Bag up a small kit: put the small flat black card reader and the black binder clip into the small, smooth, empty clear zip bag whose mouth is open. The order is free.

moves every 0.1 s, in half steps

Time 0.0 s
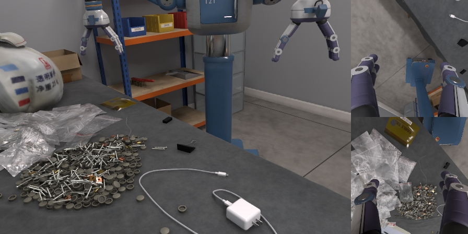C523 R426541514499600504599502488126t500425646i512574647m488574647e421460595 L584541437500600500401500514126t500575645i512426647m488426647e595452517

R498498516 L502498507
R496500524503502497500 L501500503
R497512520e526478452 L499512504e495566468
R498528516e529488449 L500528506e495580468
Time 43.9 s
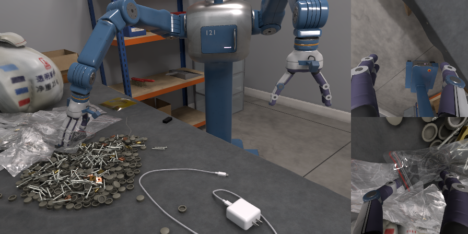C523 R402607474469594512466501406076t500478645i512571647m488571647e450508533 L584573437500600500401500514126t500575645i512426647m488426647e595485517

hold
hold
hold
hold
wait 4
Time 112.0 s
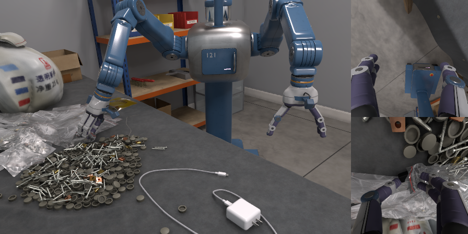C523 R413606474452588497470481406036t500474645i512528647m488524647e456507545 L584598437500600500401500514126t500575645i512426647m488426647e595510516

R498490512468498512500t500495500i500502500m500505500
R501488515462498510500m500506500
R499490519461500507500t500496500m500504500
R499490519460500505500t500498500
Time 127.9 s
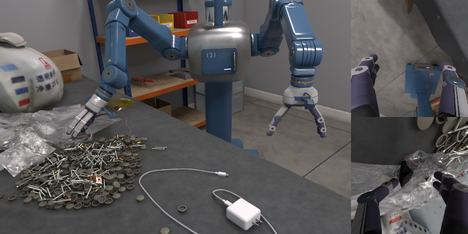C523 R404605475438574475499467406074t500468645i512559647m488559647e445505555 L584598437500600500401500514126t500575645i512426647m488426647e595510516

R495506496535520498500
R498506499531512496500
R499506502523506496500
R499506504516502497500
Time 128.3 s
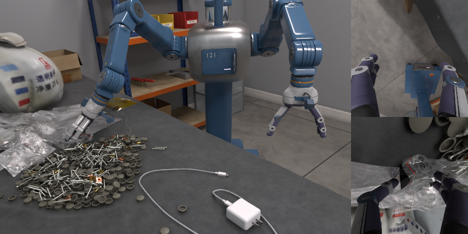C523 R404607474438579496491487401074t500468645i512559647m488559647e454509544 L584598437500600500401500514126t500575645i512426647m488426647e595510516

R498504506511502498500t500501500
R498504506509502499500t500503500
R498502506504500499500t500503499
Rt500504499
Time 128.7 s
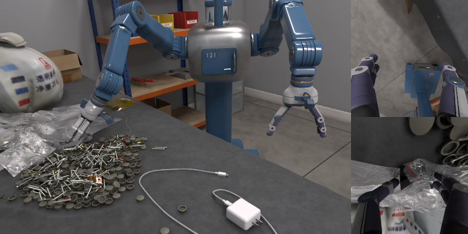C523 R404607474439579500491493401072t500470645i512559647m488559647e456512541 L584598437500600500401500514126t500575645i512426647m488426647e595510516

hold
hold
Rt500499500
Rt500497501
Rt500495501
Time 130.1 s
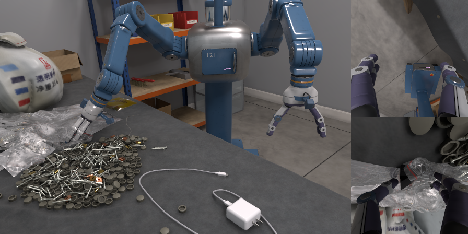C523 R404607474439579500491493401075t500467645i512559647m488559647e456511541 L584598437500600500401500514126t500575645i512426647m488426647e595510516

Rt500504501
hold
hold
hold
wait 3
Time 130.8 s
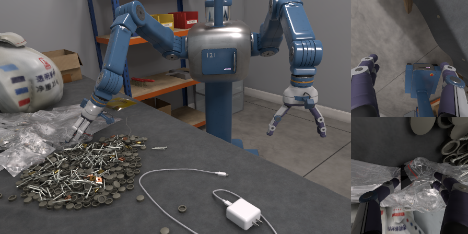C523 R404607474439579500490493401073t500469646i512559647m488559647e456511541 L584598437500600500401500514126t500575645i512426647m488426647e595510516

hold
hold
hold
hold
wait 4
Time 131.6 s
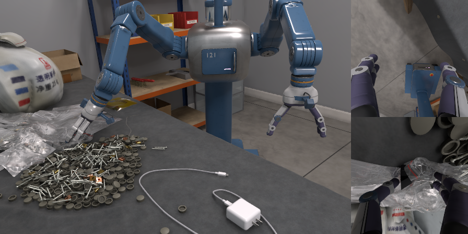C523 R404607474439579500490493401073t500469646i512559647m488559647e456511541 L584598437500600500401500514126t500575645i512426647m488426647e595510516

hold
hold
hold
hold
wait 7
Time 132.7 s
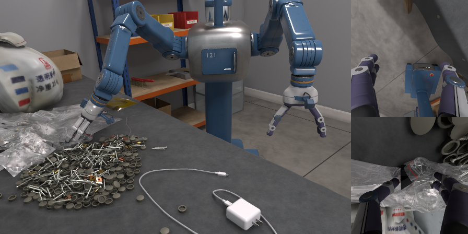C523 R404607474439579500490493401073t500469646i512559647m488559647e456511541 L584598437500600500401500514126t500575645i512426647m488426647e595510516

hold
hold
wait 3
R497500503505500498500
R497498503508502495500
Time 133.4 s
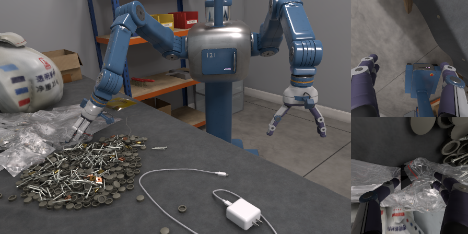C523 R403607474439580502490495401072t500470646i512559646m488559647e456512541 L584598437500600500401500514126t500575645i512426647m488426647e595510516

R499496504506502496500
hold
hold
hold
Ri500500501
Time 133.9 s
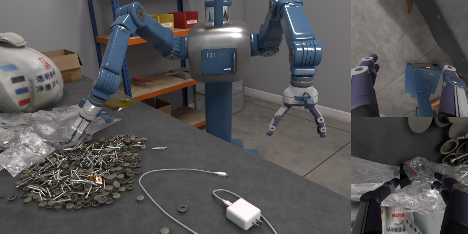C523 R403607474441581504490497401071t500471646i512559646m488559647e456512540 L584598437500600500401500514126t500575645i512426647m488426647e595510516

Rt500509500
hold
Rt500509500
Rt500510499i500500499
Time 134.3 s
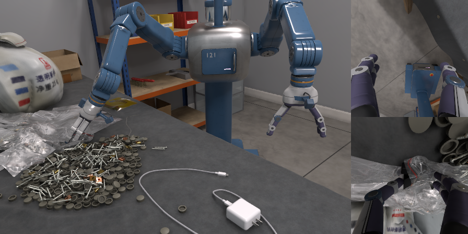C523 R404606474441581504490497401062t500480646i512559647m488559647e456512540 L584598437500600500401500514126t500575645i512426647m488426647e595510516

Rt500507499
Rt500510498i500501498
Rt500511498
Rt500510498
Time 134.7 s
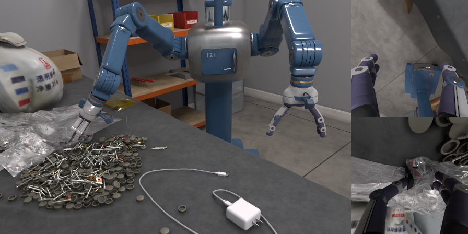C523 R403607474441581504490497401052t500490645i512560645m488559647e456513540 L584598437500600500401500514126t500575645i512426647m488426647e595510516

Ri500499501
Rt500499500i500498502
Rt500491502i500496503
Rt500490502
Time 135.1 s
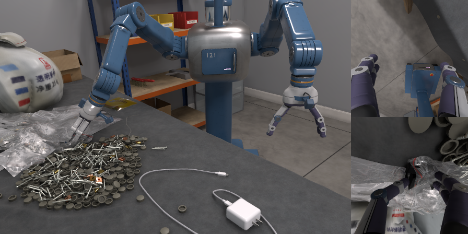C523 R404606474441581504490497401054t500489645i512560647m488559647e456512540 L584598437500600500401500514126t500575645i512426647m488426647e595510516

Rt500491502i500495503
Rt500497501i500495502
Rt500501500i500495501
R497502508i500499499
Ri500503498
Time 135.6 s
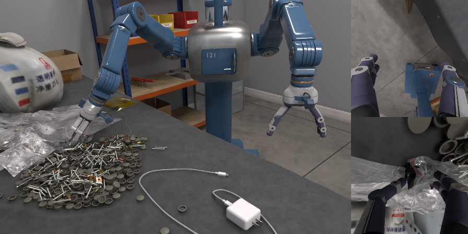C523 R404606474441581503490497401057t500485646i512559648m488559647e456512540 L584598437500600500401500514126t500575645i512426647m488426647e595510516

R497502508502500501500i500504497
Ri500504497
hold
Ri500500499
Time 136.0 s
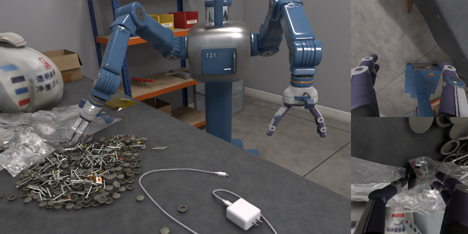C523 R403607474441581504490497401058t500485646i512562645m488559647e456513540 L584598437500600500401500514126t500575645i512426647m488426647e595510516

Ri500497501
Ri500496503
Ri500496503
Ri500496503
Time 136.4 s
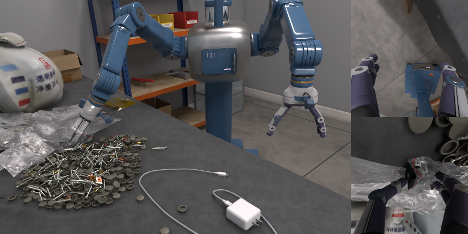C523 R403607474441581504490497401058t500485646i512561646m488559647e456512540 L584598437500600500401500514126t500575645i512426647m488426647e595510516

Ri500494503
Ri500493502
Ri500491501
Ri500494500
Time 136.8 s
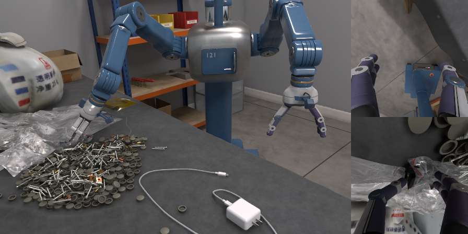C523 R404606474441581503491497400057t500485646i512560648m488559647e456512540 L584598437500600500401500514126t500575645i512426647m488426647e595510516

Ri500497500
Ri500499499
Ri500500499
Ri500501498
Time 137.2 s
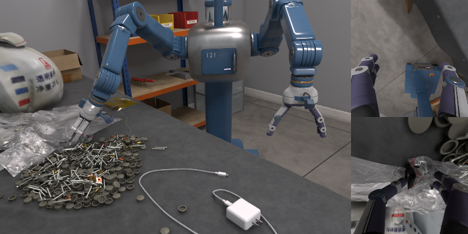C523 R403607474441581503490497401057t500485646i512559646m488559647e456512540 L584598437500600500401500514126t500575645i512426647m488426647e595510516

Ri500500499
hold
Ri500499501
Ri500498502
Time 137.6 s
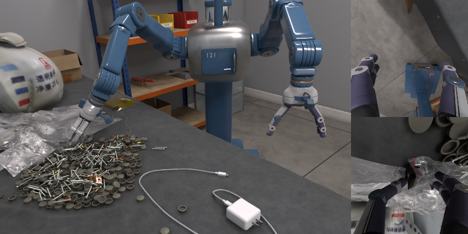C523 R403607474441581504490497401057t500485646i512560645m488559647e456513540 L584598437500600500401500514126t500575645i512426647m488426647e595510516

Ri500496503
hold
Ri500496503
Ri500496502
Ri500496500
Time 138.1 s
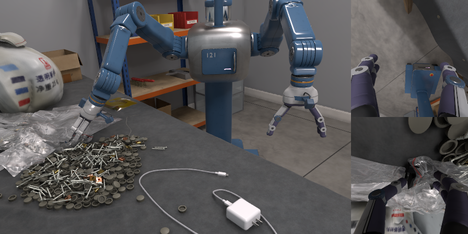C523 R404606474441581503490497401057t500485646i512559648m488559647e456512540 L584598437500600500401500514126t500575645i512426647m488426647e595510516

Ri500500499
Ri500504497
Ri500504497
Ri500504497
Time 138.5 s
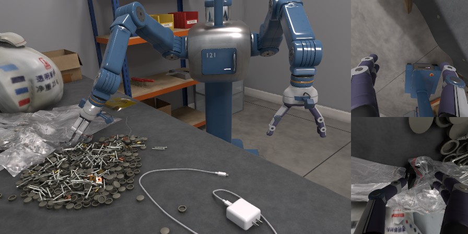C523 R403607474441581503490497401058t500485646i512561646m488559647e456512540 L584598437500600500401500514126t500575645i512426647m488426647e595510516

Ri500502498
Ri500499500
Ri500497503
Ri500496503
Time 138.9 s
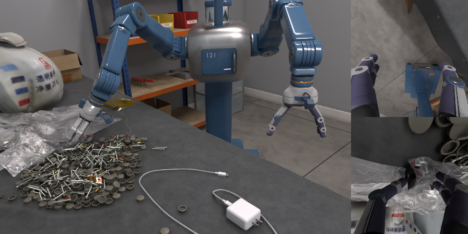C523 R403607474441581504490497401058t500485646i512561646m488559647e456513540 L584598437500600500401500514126t500575645i512426647m488426647e595510516

R500496506500502500500i500496503
R501492509503506497500i500495503
R505484510504512495500i500493502
R510480508505516493500i500497501
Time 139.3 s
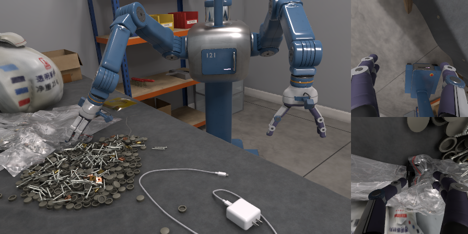C523 R404605474444582508484499401055t500485646i512556648m488559647e456512540 L584598437500600500401500514126t500575645i512426647m488426647e595510516

R518480504503522491500i500501499
R525486501502530488500i500503498
R526492499498534487500
R522498499498530489500
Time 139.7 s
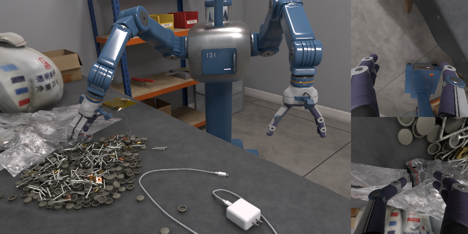C523 R410603474454587520464502407056t500485646i512558647m488559647e459516536 L584598437500600500401500514126t500575645i512426647m488426647e595510516

R515498501499524491500
hold
R502498507
hold
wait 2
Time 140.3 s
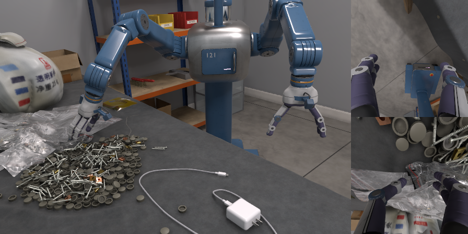C523 R411603473459588523457504410056t500485646i512559647m488559647e459519534 L584598437500600500401500514126t500575645i512426647m488426647e595510516

hold
R501498504
hold
hold
hold
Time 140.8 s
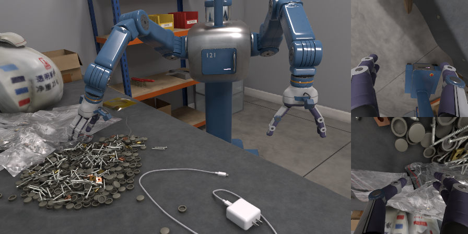C523 R411603473459588523457504410056t500485646i512559647m488559647e459519534 L584598437500600500401500514126t500575645i512426647m488426647e595510516

hold
hold
hold
hold
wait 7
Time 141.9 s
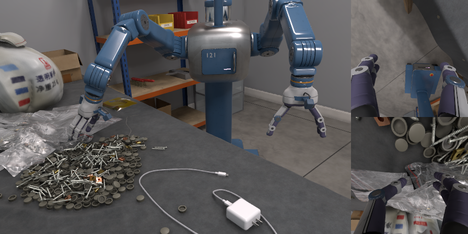C523 R411603473459588523457504410056t500485646i512559647m488559647e459519534 L584598437500600500401500514126t500575645i512426647m488426647e595510516

hold
hold
hold
hold
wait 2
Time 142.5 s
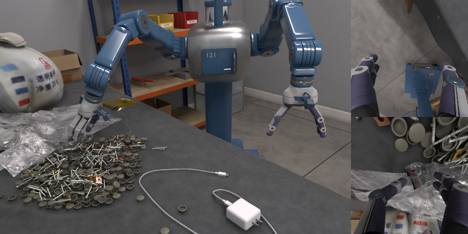C523 R411603473459588523457504410056t500485646i512559647m488559647e459519534 L584598437500600500401500514126t500575645i512426647m488426647e595510516

hold
hold
hold
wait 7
Rt500492499
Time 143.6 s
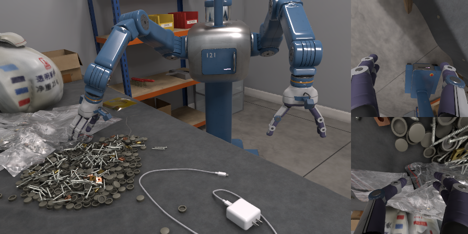C523 R411603473459588523457504410056t500485646i512559647m488559647e459519534 L584598437500600500401500514126t500575645i512426647m488426647e595510516

Rt500493499
Rt500492500
Rt500492500
hold
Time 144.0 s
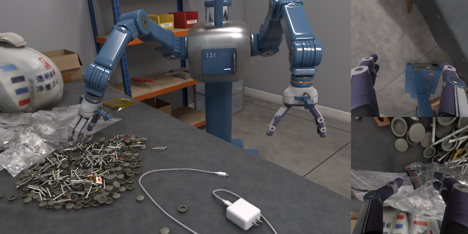C523 R411603473459588523457504410065t500477645i512559647m488559647e459519534 L584598437500600500401500514126t500575645i512426647m488426647e595510516

hold
hold
hold
hold
hold
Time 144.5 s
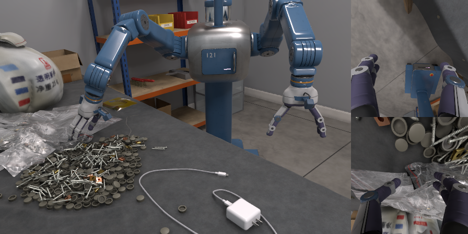C523 R411603473459588523457504410069t500473645i512559647m488559647e459519534 L584598437500600500401500514126t500575645i512426647m488426647e595510516

R497494508486506486500
R493494508474510471500
R490494511471512464500
R492496510469512463500
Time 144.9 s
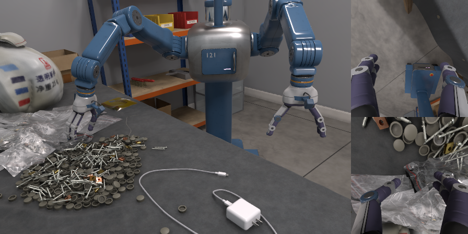C523 R410603473479597509451498413069t500473645i512559647m488559647e452516540 L584598437500600500401500514126t500575645i512426647m488426647e595510516

R493496508467512462500
R493496508468512461500
R492498510469512461500
R492500510471512464500
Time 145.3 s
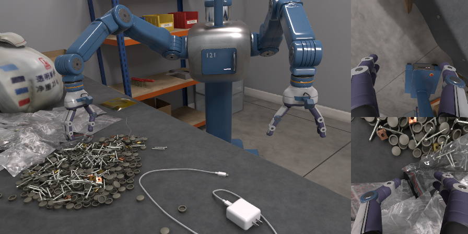C523 R410603472504599489444493418069t500473645i512559647m488559647e440515551 L584598437500600500401500514126t500575645i512426647m488426647e595510516

R495502509473510469500
R497504509478508473500
R498508506486506484500
R499512504
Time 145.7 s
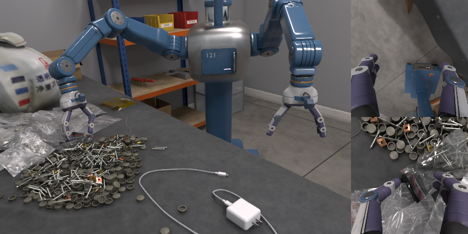C523 R409605472522594472437492423069t500473645i512559647m488559647e433518558 L584598437500600500401500514126t500575645i512426647m488426647e595510516

R501512504
R502510507
R501508509
R501506509
